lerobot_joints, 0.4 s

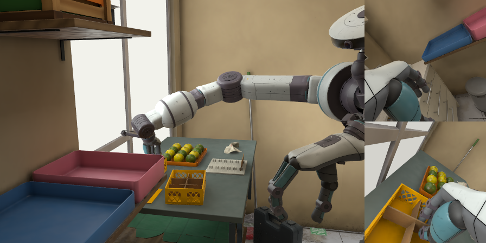R joints -58 145 61 58 78 -98 134, 856 -488 59, -4 -6 -100, -38 -92 7, 3, tips 21 45 153, 34 67 155, 9 70 154. L joints 131 106 -92 136 62 -62 45, 536 489 273, 21 3 -98, -97 -13 -21, 59, tips 21 -18 154, 34 -97 155, 9 -98 155. Torso joints 415. Base. Camera 788 1089 574, -5 -98 -19, -100 5 -2
{"right_j1.pos": -57.6, "right_j2.pos": 144.6, "right_j3.pos": 61.1, "right_j4.pos": 58.4, "right_j5.pos": 78.3, "right_j6.pos": -98.2, "right_j7.pos": 134.5, "right_grip.pos": 2, "right_thumb_x.pos": 20.6, "right_thumb_y.pos": 45.0, "right_thumb_z.pos": 153.2, "right_index_x.pos": 34.3, "right_index_y.pos": 67.1, "right_index_z.pos": 154.7, "right_middle_x.pos": 9.2, "right_middle_y.pos": 69.6, "right_middle_z.pos": 154.4, "left_j1.pos": 131.4, "left_j2.pos": 105.8, "left_j3.pos": -92.4, "left_j4.pos": 136.4, "left_j5.pos": 62.0, "left_j6.pos": -61.6, "left_j7.pos": 44.6, "left_grip.pos": 50, "left_thumb_x.pos": 20.8, "left_thumb_y.pos": -17.9, "left_thumb_z.pos": 153.5, "left_index_x.pos": 33.9, "left_index_y.pos": -97.4, "left_index_z.pos": 154.5, "left_middle_x.pos": 9.1, "left_middle_y.pos": -98.1, "left_middle_z.pos": 154.6, "t1.pos": 415.1, "forward.pos": 0.0, "left.pos": 0.0, "turn_left.pos": 0.0}

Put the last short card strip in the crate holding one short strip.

{"right_j1.pos": -50.8, "right_j2.pos": 140.5, "right_j3.pos": 60.0, "right_j4.pos": 67.0, "right_j5.pos": 77.2, "right_j6.pos": -100.4, "right_j7.pos": 132.1, "right_grip.pos": 10, "right_thumb_x.pos": 20.7, "right_thumb_y.pos": 41.9, "right_thumb_z.pos": 153.1, "right_index_x.pos": 34.2, "right_index_y.pos": 73.7, "right_index_z.pos": 154.6, "right_middle_x.pos": 9.2, "right_middle_y.pos": 73.7, "right_middle_z.pos": 154.3, "left_j1.pos": 131.5, "left_j2.pos": 105.8, "left_j3.pos": -92.4, "left_j4.pos": 136.5, "left_j5.pos": 61.9, "left_j6.pos": -61.6, "left_j7.pos": 44.6, "left_grip.pos": 50, "left_thumb_x.pos": 20.8, "left_thumb_y.pos": -18.0, "left_thumb_z.pos": 153.6, "left_index_x.pos": 33.9, "left_index_y.pos": -98.4, "left_index_z.pos": 154.5, "left_middle_x.pos": 9.0, "left_middle_y.pos": -98.1, "left_middle_z.pos": 154.5, "t1.pos": 415.2, "forward.pos": 0.0, "left.pos": 0.0, "turn_left.pos": 0.0}
